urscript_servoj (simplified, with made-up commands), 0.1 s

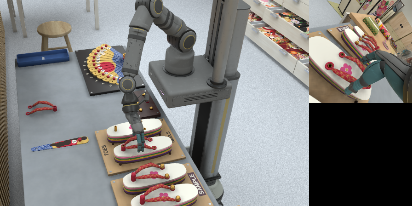R joints -17 40 25 107 48 20 -101, 358 356 72, 2 2 -100, -2 100 2, 80, tips 13 -7 104, 18 86 105, 3 85 105. Torso joints 589. Base. Camera 645 1297 984, -28 -75 -60, -95 31 5
servoj([-0.2910, 0.6932, 0.4435, 1.8631, 0.8435, 0.3532, -1.7684])
rq_move(1)
set_thumb([0.013, -0.007, 0.104])
set_index([0.018, 0.086, 0.105])
set_middle([0.003, 0.085, 0.105])
set_torso([0.589])
set_base([0.000, 0.000, 0.0000])

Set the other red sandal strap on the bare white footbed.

servoj([-0.2751, 0.6101, 0.4093, 1.8744, 0.8181, 0.4297, -1.7189])
rq_move(2)
set_thumb([0.013, -0.008, 0.104])
